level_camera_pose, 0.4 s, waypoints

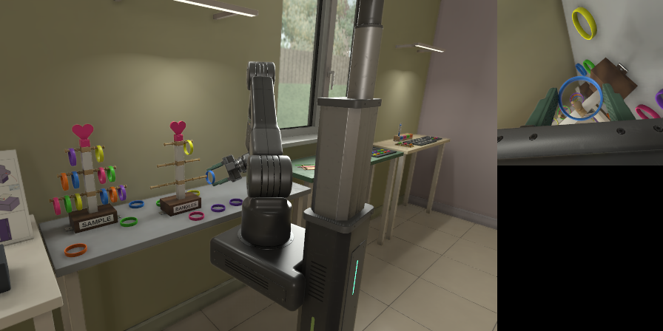R -150 411 1273, -91 41 -8, 40 79 -46, 60. Base. Camera 522, 1 27 96, 100 -3 0
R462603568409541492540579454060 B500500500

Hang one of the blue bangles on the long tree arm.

R453603560409541492540579454056
